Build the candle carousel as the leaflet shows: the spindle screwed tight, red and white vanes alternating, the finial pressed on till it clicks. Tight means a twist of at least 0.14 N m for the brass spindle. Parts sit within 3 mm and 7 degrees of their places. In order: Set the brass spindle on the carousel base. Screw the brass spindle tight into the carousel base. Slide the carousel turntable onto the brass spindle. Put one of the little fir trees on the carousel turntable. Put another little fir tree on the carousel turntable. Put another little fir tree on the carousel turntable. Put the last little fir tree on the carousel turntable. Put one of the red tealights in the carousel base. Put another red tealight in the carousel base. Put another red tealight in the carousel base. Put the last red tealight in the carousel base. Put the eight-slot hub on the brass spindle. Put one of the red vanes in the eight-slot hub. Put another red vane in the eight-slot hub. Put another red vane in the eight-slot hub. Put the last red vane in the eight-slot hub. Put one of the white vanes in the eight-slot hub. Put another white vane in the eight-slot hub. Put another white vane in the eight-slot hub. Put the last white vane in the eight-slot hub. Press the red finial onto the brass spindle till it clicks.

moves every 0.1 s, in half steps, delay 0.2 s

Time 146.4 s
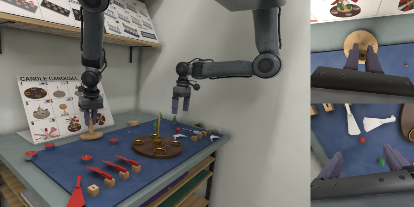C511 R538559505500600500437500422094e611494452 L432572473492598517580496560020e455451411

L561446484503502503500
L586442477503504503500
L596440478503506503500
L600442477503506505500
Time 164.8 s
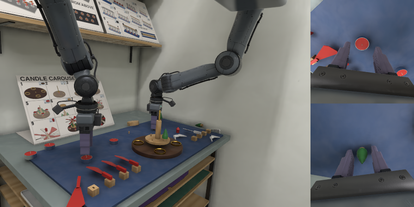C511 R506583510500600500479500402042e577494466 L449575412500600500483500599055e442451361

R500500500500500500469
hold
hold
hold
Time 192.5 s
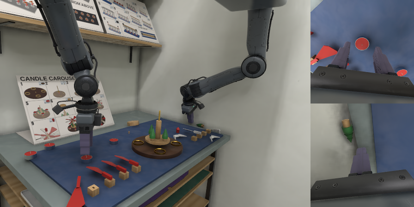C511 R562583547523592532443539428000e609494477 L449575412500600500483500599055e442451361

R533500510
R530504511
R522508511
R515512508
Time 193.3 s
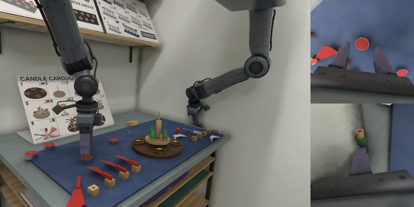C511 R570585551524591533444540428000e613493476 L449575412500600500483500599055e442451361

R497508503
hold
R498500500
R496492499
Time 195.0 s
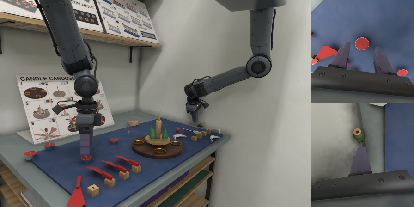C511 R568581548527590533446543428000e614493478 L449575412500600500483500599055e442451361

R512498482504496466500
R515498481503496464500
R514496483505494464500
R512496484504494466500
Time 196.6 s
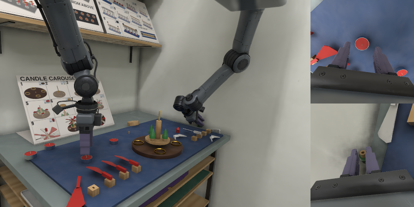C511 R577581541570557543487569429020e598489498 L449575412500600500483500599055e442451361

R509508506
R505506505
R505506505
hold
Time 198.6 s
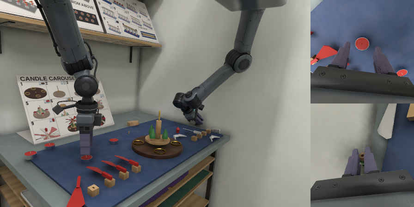C511 R574579541567564538480565427015e600489498 L449575412500600500483500599055e442451361

R445494497472462516500
R456498502471448511500
R458500502471442509500
R459502500471442509500
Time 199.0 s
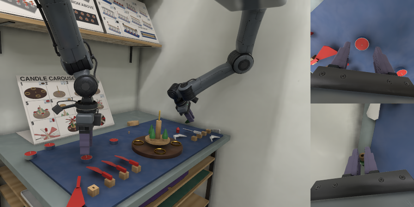C511 R560576539553579531480547414015e602490496 L449575412500600500483500599055e442451361

R459502500471442511500
R461502499471440511500
R461500499471440509500
R461500499471442509500
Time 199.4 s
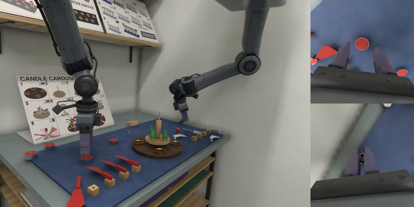C511 R551577539532590531519526405015e608491490 L449575412500600500483500599055e442451361

R460500496471442509500
R462500495471440509500
R464498495471440509500e452510468
R464498495471442509500
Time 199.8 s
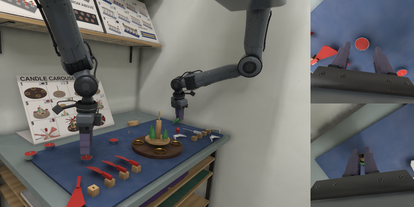C511 R542577539513597520559508420015e606494481 L449575412500600500483500599055e442451361

R465504494473446510500
R476516498480460507500
R486528499489478503500
R495520497496490501500
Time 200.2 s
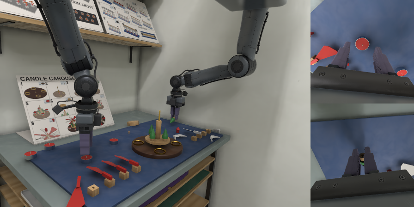C511 R534577538500600501588500452015e594495477 L449575412500600500483500599055e442451361

hold
R500500500
hold
R500502500
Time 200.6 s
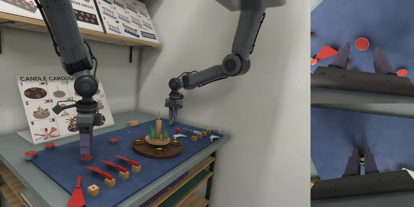C511 R532581537499600496593499462015e591494480 L449575412500600500483500599055e442451361

R502510500
R502516500500500500511
R500510502
R500502502
hold
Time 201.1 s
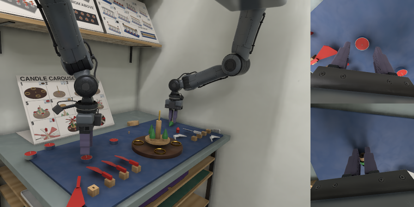C511 R532583537499600496593499462015e591494481 L449575412500600500483500599055e442451361

hold
hold
hold
hold
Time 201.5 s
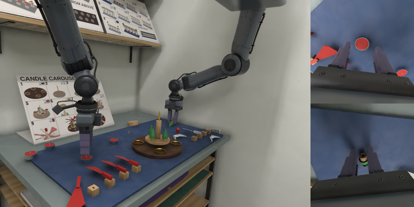C511 R532583538499600496593499462026e591494481 L449575412500600500483500599055e442451361

R500476500
R498454501502500499505
R483460510521500491500
R469476517541500485500
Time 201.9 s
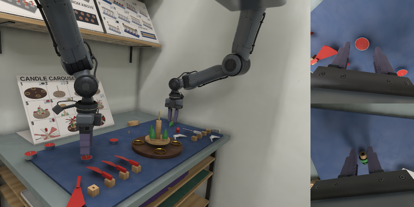C511 R532579538499600496593499462026e591494481 L449575412500600500483500599055e442451361

R470486515547498483500
R475492510545498482500
R480496506545500482500
R490496498545500482500
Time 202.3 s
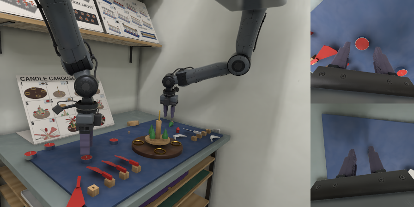C511 R526574541511596525593499462031e598492489 L449575412500600500483500599055e442451361

R502494490543498482500
R511492482543498482500
R521492474545500482500
R526492469547500483500
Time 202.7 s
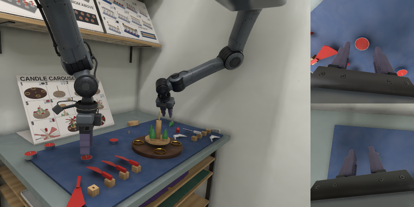C511 R525573540523580556593499462031e593486505 L449575412500600500483500599055e442451361

R523502473539498485500
R517514479528498488500
R509514488516500494500
hold
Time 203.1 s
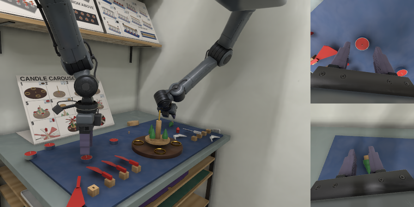C511 R530572535531555578593501463031e580483508 L449575412500600500483500599055e442451361

hold
R500502500499500498500
R500502498
R500502498
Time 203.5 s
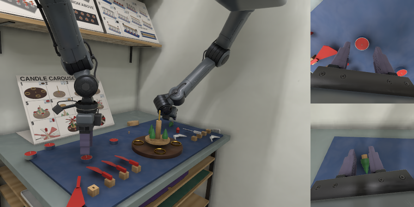C511 R531573534532550580593501463031e576483505 L449575412500600500483500599055e442451361

R500518500
R500540500498500501500
R501544496
R502534499
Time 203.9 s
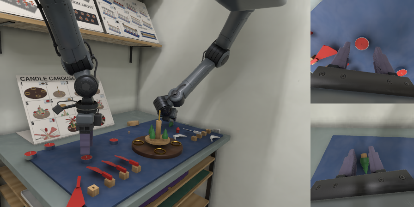C511 R531577534532550580593500463031e575484503 L449575412500600500483500599055e442451361

R500520500
hold
hold
R500500502500500500469
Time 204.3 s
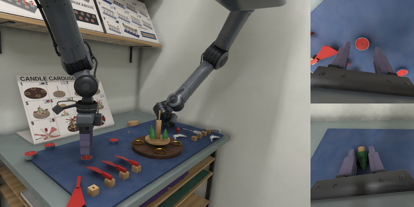C511 R531583534532551580593500463031e572486496 L449575412500600500483500599055e442451361

R500500500
hold
hold
hold
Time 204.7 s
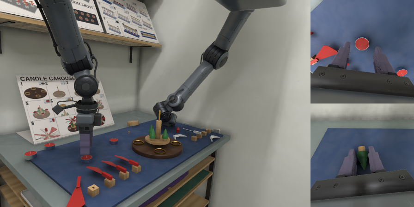C511 R531583534532551580593500463031e572487496 L449575412500600500483500599055e442451361

hold
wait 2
R500482500500500502500
R497466495499504506500
R490470483494512523500
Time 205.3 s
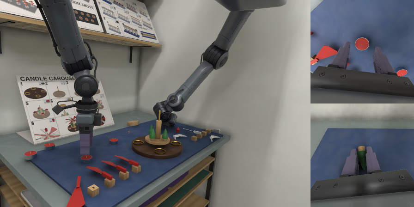C511 R531583534532551580593500463022e572487496 L449575412500600500483500599055e442451361

R480482464488522540500
R476490453486528550500
R472492452486530556500
R471494450484530558500
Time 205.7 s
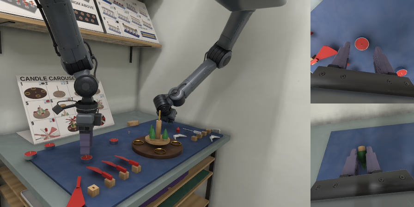C511 R528577529529561574588514454022e579485503 L449575412500600500483500599055e442451361

R470494445482528557500
R471494440480526559500
R473492434476524558500
R475490426470520557500
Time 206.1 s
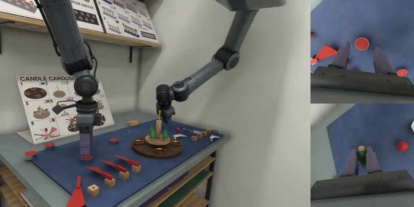C511 R522575518514579560562541433022e588487502 L449575412500600500483500599055e442451361

R476488418466514556500
R480486411461506552500e602510426
R487484402455498549500e604500420
R492482395452488546500e596490426
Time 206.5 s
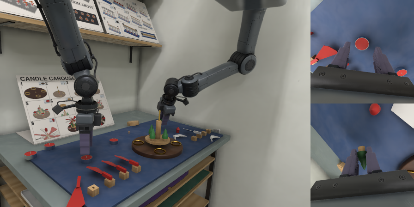C511 R516573502485590541530544415022e606491491 L449575412500600500483500599055e442451361

R500480389450480544500
R505480386449474539500
R508486391452472536500
R508498414462478528500
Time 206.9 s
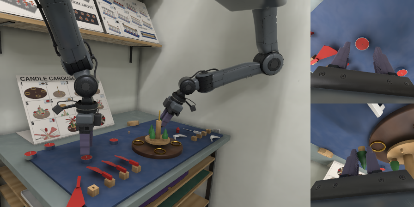C511 R514569479451587507524521405022e625490476 L449575412500600500483500599055e442451361

R508510440473486518500
R504512468486492509500
R500506490495496503500
hold
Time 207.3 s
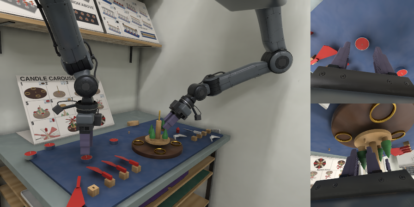C511 R515568461435572476536501407022e631488474 L449575412500600500483500599055e442451361

R500500500
hold
R498504500
R498506500
R500508500
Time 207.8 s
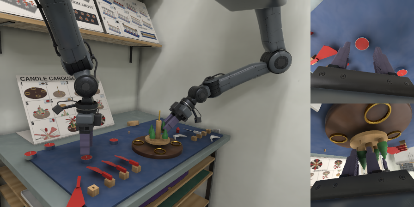C511 R515568460434571474537500407022e630488475 L449575412500600500483500599055e442451361

R500510498
R500510500
R500508500
R500508500
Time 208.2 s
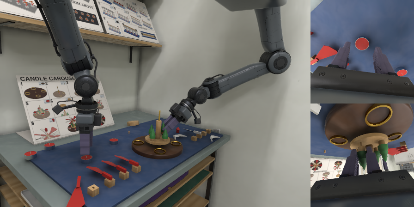C511 R515570460434571474537500407022e629488474 L449575412500600500483500599055e442451361

R500508500
R500508500
R500508500
R500506500
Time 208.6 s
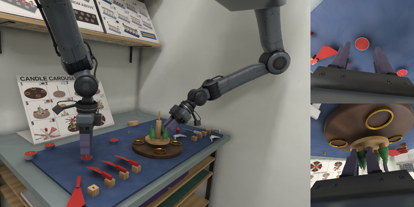C511 R515572460434571474537500407022e628489474 L449575412500600500483500599055e442451361

hold
hold
R500500500500500500500
hold
hold
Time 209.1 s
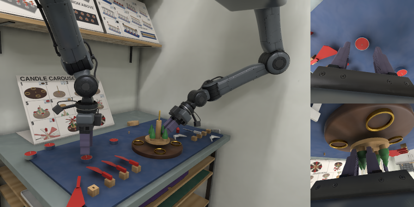C511 R515573460434570474537500407022e628489474 L449575412500600500483500599055e442451361

hold
R500500500500500500511
hold
hold
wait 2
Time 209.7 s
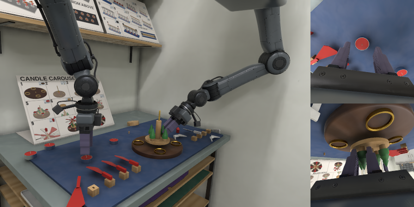C511 R515573460434570474537500407022e628489474 L449575412500600500483500599055e442451361

hold
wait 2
R502480500500502498500 L502522499
R505456503501506496500 L502544499
R510440517504520491500 L504546499
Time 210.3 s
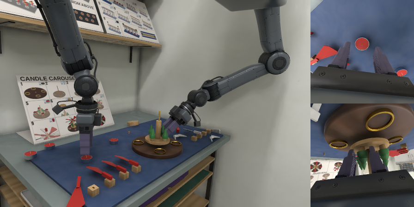C511 R515573460434570474537500407033e628489474 L449575412500600500483500599055e442451361

R504436534508534483500 L502532500500500500460
R477456560505530479500 L499516498500500500460
R448484586499522479540 L498504500500500500460
R432502601496516481540
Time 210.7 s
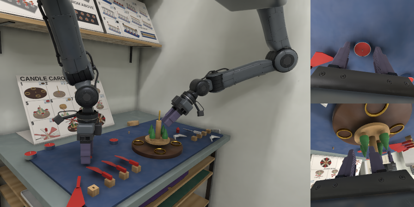C511 R516561464437576485523501403033e635486471 L450584412500600500483500599055e445456364

R435514598494512480540
R436518596495512478540 L500500498500500500460
R436516596495512478529 L500500500500500500490
R436516594496512481500 L500500500500500500490
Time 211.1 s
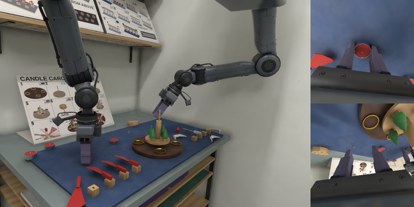C511 R504560484448585491510496401053e617492476 L449585412500600500483500599035e445456365

R436516594496512481500 L500502500500500500490
R436514596494512480500
R436512596494512480500
R443520585496510483500
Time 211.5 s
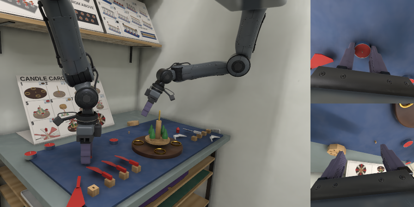C511 R490564505461592493499492400082e592493486 L449585412500600500483500599035e445456364

R452532571497510485500
R473542545498506489500
R489544520
R503532505
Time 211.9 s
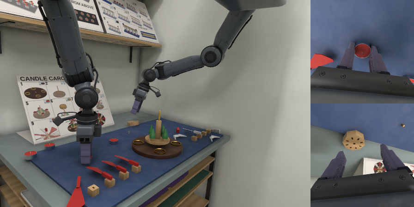C511 R477569524472596491490488401082e566484498 L449585412500600500483500599035e445456364

R504512501502502499500
R502502500
R500500500500500500500
hold
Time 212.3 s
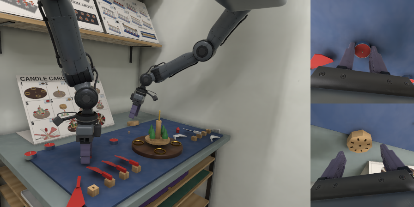C511 R475575527474596492488488401082e559480500 L449585412500600500483500599035e445456364

hold
L502482499
L506464501500498500500
L526454510500486500500
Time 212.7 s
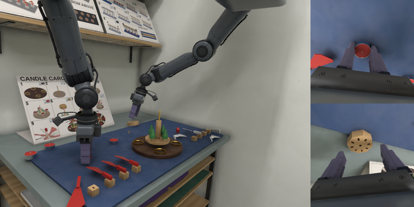C511 R475575527474596492488488401082e559480500 L449585412500600500483500599035e445456364

R500500500 L559456520498474500500
L590472530500462500500
L607490536500452500500e518532521
L616498538500448500500e525542533
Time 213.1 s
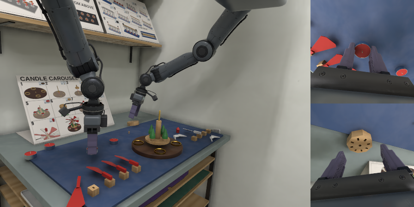C511 R475575527474596492488488401082e559480500 L456575414500600500473500596035e444454361

L616498540500448500500
L614498538500446500500
L614500538500446500500
L614500538500448500500
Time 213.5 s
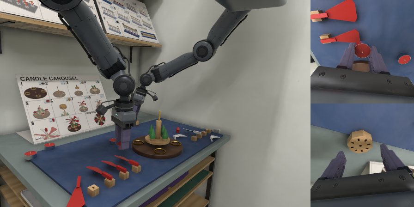C511 R475575527474596492488488401082e559480500 L481574422500600500439500579035e449462367

L607504536500452500500e556552540
L578514527500464500500
L548520516500478500500
L523514506500490498500
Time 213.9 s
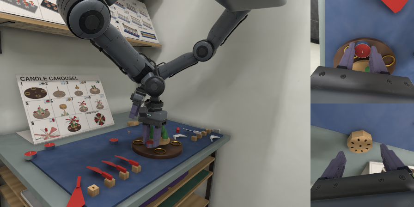C511 R475575527474596492488488401082e559480500 L506574430500600500413500549035e461475375

L508504502500496498500
hold
L498500500
hold
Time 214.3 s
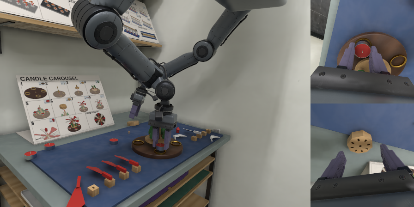C511 R475575527474596492488488401082e559480500 L512577432500600500408500539035e466479377

L500504502
L499508504
L501510504
L500510502502500500500
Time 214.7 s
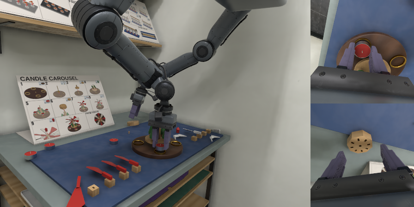C511 R475575527474596492488488401082e559480500 L512578433500600500408500539035e467479377

L500508500
L500508498
L500508500
L500508500
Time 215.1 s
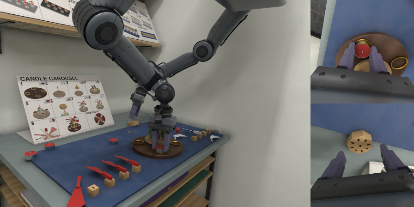C511 R475575527474596492488488401082e559480500 L512580433500600501408500539035e467479377

L500506500
hold
hold
L500500500
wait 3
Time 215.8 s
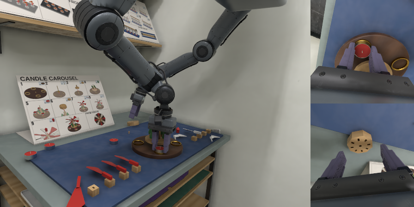C511 R475575527474596492488488401082e559480500 L512580433500600501408500539035e467479378

L500500500500500500511
hold
hold
hold
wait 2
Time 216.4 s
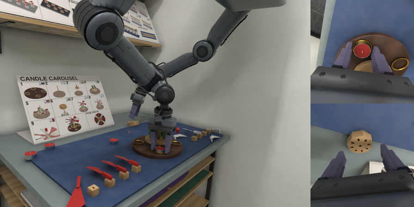C511 R475575527474596492488488401082e559480500 L512580433500600501408500539046e467479378

L500474500
L495448503500500500509
L470436513500502500500
L440438527498504500500
L410464540498506500500
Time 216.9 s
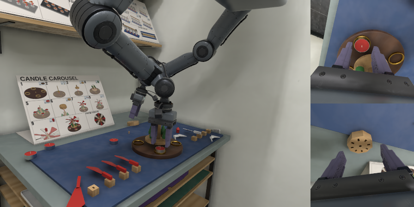C511 R475575527474596492488488401082e559480500 L511573433500600501408500540046e466479377

L394498548500508500500e468466523
L387514549500508502500e473468528
L387516549500508502500e479472534
L389516549500508500500
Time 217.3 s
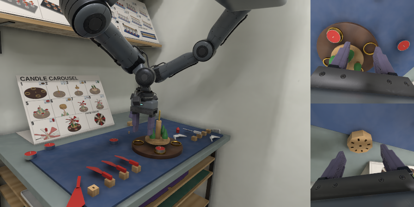C511 R475575527474596492488488401082e559479500 L491568443500600500410500544055e459472379

L396518547500508500500
L422524535
L452528521500502500500
L480520507500502500500
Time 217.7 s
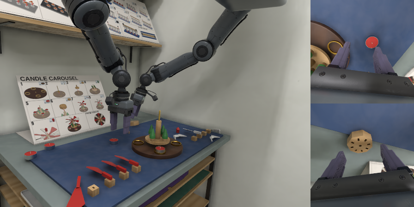C511 R475575527474596492488488401082e559479500 L467572453500600500413500549055e456467388

L493506502
hold
hold
L502524500
